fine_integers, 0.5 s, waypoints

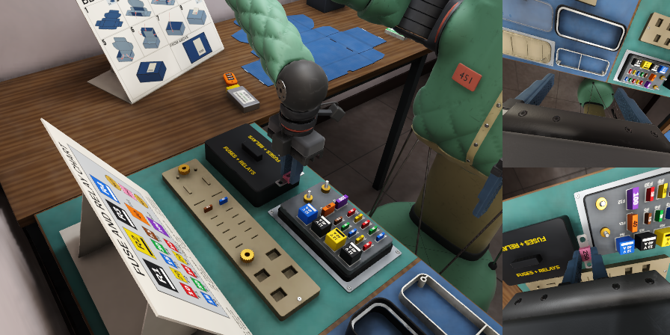R 630 -114 90, 0 0 -100, 2 100 0, 18. L 615 283 279, 0 0 -100, 0 -100 0, 110. Camera 1098 324 686, -47 -57 -68, -79 61 3
63000,-11418,9032,-376,-31411,72,1767,61501,28270,27880,-31411,-16,34,11000

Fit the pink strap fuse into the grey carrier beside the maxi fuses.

58848,-7011,8205,-378,-31387,-3,1079,61474,28266,27887,-31404,-18,18,11000
